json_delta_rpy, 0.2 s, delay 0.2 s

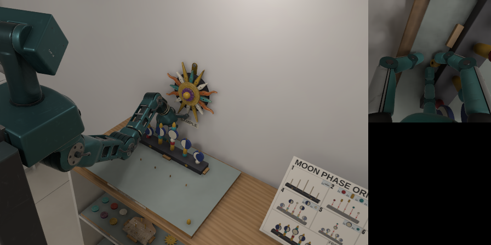R 676 20 39, -2 -19 -98, -99 14 -1, 23, tips 0 -21 152, 17 10 152, -17 10 152. Base. Camera -302 -552 952, 72 37 -58, 50 -86 8

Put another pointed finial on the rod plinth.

{"arm": {"thumb": {"thumb_x": 0.0, "thumb_y": -0.7, "thumb_z": 1.1}, "index": {"index_x": 2.0, "index_y": 1.1, "index_z": 1.2}, "middle": {"middle_x": -2.5, "middle_y": 1.6, "middle_z": 1.8}}}
